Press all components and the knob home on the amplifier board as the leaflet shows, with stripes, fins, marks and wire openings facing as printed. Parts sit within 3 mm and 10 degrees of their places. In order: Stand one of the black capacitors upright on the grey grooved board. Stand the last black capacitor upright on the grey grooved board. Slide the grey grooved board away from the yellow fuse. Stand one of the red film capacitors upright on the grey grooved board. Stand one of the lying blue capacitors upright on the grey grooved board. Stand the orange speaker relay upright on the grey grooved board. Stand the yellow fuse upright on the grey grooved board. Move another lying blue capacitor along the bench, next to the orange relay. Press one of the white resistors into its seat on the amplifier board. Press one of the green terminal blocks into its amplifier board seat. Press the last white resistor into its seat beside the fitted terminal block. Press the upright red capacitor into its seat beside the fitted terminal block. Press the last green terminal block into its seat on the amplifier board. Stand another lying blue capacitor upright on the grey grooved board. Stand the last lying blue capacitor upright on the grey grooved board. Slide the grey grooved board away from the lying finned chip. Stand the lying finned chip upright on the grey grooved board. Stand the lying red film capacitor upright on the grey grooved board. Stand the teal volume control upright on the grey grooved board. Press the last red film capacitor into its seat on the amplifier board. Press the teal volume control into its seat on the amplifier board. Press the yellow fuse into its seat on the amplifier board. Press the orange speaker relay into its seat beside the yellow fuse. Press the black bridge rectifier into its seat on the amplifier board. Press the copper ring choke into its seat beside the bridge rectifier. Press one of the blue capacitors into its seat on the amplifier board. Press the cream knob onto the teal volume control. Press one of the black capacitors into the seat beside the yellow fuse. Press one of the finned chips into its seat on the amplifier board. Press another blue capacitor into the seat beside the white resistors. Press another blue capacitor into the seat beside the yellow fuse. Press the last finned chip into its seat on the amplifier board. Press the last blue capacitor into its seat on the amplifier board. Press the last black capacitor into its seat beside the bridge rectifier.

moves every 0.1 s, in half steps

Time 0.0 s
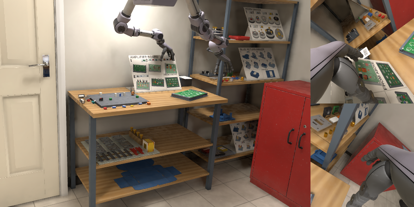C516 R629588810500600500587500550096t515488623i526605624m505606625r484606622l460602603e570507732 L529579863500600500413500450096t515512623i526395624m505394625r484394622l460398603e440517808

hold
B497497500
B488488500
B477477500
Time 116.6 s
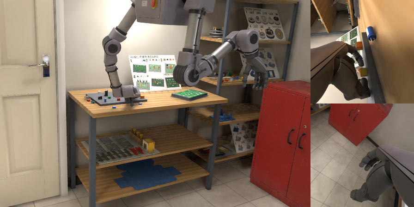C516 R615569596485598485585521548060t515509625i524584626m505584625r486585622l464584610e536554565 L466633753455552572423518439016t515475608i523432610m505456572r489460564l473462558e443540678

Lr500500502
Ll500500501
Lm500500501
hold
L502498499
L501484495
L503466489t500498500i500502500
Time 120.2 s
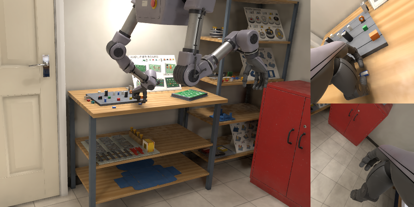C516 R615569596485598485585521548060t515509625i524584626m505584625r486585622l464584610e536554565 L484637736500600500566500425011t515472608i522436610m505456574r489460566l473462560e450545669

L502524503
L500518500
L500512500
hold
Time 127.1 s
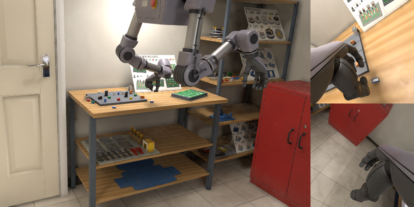C516 R614569596485598485585521548060t515509625i524584626m505584625r486585622l464584610e537554565 L503620752496600497565500424012t515473608i523435610m505457574r489460566l473462559e461550682

L500482500
L500466500
L498470501
hold
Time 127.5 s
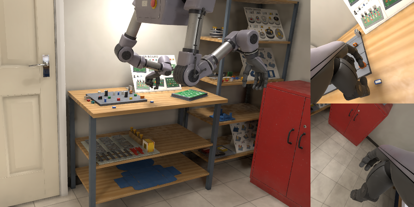C516 R614569596485598485585521548060t515509625i524584626m505584625r486585622l464584610e537554565 L503615752496600497565500424012t515473608i523435610m505457574r489460566l473462559e459549683

hold
hold
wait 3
L503500501
hold
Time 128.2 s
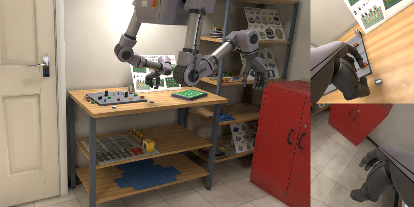C516 R614569596485598485585521548060t515509625i524584626m505584625r486585622l464584610e536554565 L503615752496600497565500424012t515473608i523435610m505457574r489460566l473462559e459549683

hold
hold
hold
Lt500502503i500497505
Lt500510511i501485514
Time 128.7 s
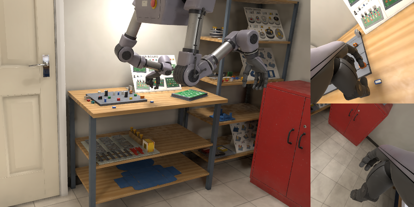C516 R614569596485598485585521548060t515509625i524584626m505584625r486585622l464584610e536554565 L504615752496600497565500424015t515474610i523432613m505457574r489460566l473462559e460549683

Lt499525515i502471515
Lt500530512i503467508
Lt501527504i502480502
Lt501516499i501493499
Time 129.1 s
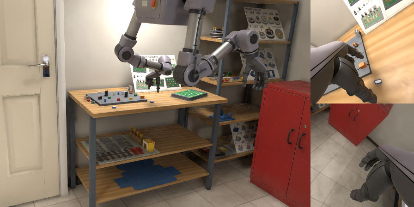C516 R614569596485598485585521548060t515509625i524584626m505584625r486585622l464584610e536554565 L504615752496600497565500424062t515505625i526398626m505457574r489460566l473462559e460549683

Li500497499
hold
hold
L498486501t500493501i500506501
